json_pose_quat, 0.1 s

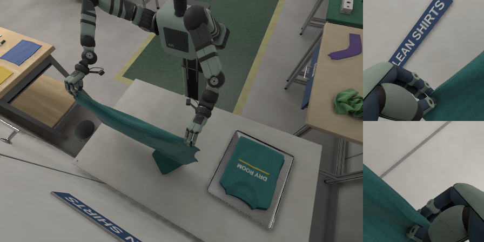R 639 -311 1212, 63 0 -78, 78 -1 63, 0, tips 13 24 104, 18 37 104, 3 37 105, -11 38 102. L 629 304 1214, 63 0 -78, -78 0 -63, 0, tips 14 -36 102, 19 -48 105, 5 -49 105, -10 -43 102. Base. Camera 836 429 1859, -38 -26 -89, -44 90 -8
{"right": {"position": [0.639, -0.311, 1.212], "rotation": [0.236, 0.668, 0.664, 0.238], "gripper": 0.000, "thumb": [0.013, 0.024, 0.104], "index": [0.018, 0.037, 0.104], "middle": [0.003, 0.037, 0.105], "ring": [-0.011, 0.038, 0.102]}, "left": {"position": [0.629, 0.304, 1.214], "rotation": [0.236, -0.667, 0.667, -0.235], "gripper": 0.000, "thumb": [0.014, -0.036, 0.102], "index": [0.019, -0.048, 0.105], "middle": [0.005, -0.049, 0.105], "ring": [-0.010, -0.043, 0.102]}, "base": [0.000, 0.000, 0.000]}

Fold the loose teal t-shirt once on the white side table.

{"right": {"position": [0.611, -0.311, 1.184], "rotation": [0.230, 0.671, 0.667, 0.230], "thumb": [0.018, 0.059, 0.086], "index": [0.014, 0.017, 0.092], "middle": [0.004, 0.028, 0.098]}, "left": {"position": [0.600, 0.304, 1.186], "rotation": [0.228, -0.669, 0.669, -0.230], "thumb": [0.018, -0.066, 0.083], "index": [0.017, -0.028, 0.096], "middle": [0.004, -0.038, 0.100]}}
